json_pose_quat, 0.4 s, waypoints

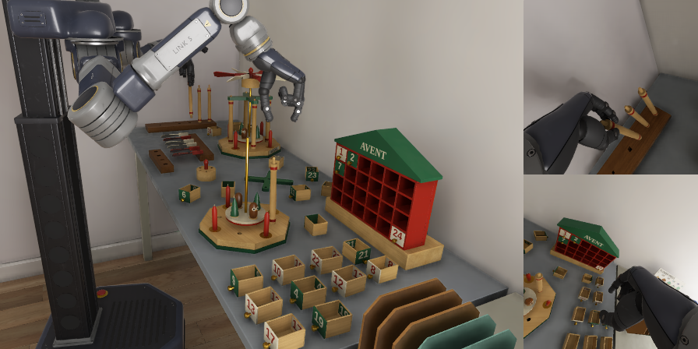R 483 -448 373, 0 0 -100, 100 0 0, 22, tips 15 21 124, 15 73 126, 7 43 74, -10 40 66, -21 39 59. L 305 835 229, 2 -2 -100, -13 -99 1, 9, tips 16 -35 124, 24 -57 125, 6 -61 125, -10 -41 57, -21 -41 51. Base. Camera 293 -1262 568, 17 91 -37, 98 -17 4
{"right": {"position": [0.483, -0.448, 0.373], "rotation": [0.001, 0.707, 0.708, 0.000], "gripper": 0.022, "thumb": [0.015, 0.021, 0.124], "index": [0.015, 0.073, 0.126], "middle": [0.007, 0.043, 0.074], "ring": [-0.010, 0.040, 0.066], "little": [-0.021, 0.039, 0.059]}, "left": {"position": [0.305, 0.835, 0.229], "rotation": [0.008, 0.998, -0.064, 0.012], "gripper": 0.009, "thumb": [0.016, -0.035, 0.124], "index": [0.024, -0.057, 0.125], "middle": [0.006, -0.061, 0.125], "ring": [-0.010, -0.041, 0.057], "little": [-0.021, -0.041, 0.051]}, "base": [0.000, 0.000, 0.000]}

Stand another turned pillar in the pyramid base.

{"right": {"position": [0.483, -0.449, 0.373], "rotation": [0.002, 0.706, 0.709, 0.000], "index": [0.016, 0.073, 0.125], "ring": [-0.010, 0.040, 0.065]}, "left": {"position": [0.341, 0.779, 0.294], "rotation": [0.052, 0.984, -0.162, 0.053], "gripper": 0.000, "thumb": [0.016, -0.048, 0.120], "index": [0.023, -0.051, 0.123], "middle": [0.006, -0.053, 0.122], "ring": [-0.010, -0.042, 0.056]}}
